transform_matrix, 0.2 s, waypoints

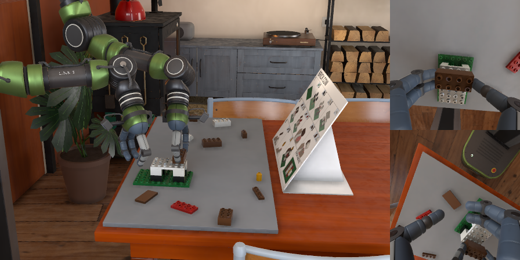R 428 -161 114, 0 0 -100, -58 82 0, 34, tips 0 -26 130, 12 25 131, -12 25 130. L 527 -42 88, 3 3 -100, -3 -100 -3, 57, tips 0 35 135, 12 -39 138, -12 -39 138. Base. Camera 676 -1327 610, -8 94 -33, 100 8 0
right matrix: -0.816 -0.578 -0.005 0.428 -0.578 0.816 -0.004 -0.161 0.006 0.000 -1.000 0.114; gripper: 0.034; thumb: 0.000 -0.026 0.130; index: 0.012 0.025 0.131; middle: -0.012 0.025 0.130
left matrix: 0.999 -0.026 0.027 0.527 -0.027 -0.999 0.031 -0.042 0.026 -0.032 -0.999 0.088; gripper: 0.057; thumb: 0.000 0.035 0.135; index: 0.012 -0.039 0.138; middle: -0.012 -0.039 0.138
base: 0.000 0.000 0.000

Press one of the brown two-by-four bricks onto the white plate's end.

right matrix: -0.816 -0.578 -0.005 0.429 -0.578 0.816 -0.004 -0.161 0.007 -0.001 -1.000 0.113; gripper: 0.035
left matrix: 0.999 -0.027 0.021 0.528 -0.027 -0.999 0.043 -0.042 0.020 -0.044 -0.999 0.086; gripper: 0.042; thumb: 0.000 0.011 0.127; index: 0.012 -0.016 0.132; middle: -0.012 -0.016 0.133
